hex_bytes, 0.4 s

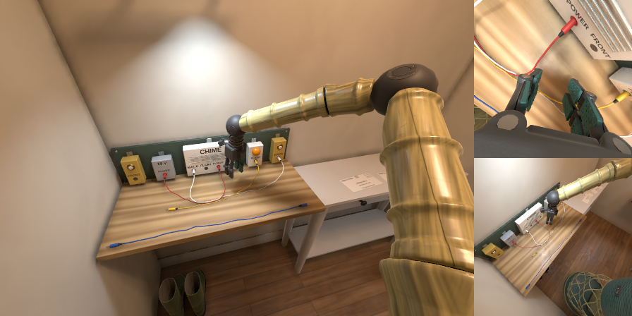R -14 538 686, -6 100 7, 72 -1 70, 50. Camera 638, 0 57 82, 100 0 0

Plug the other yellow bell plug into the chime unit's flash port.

92E2FA82A88D8012128E5
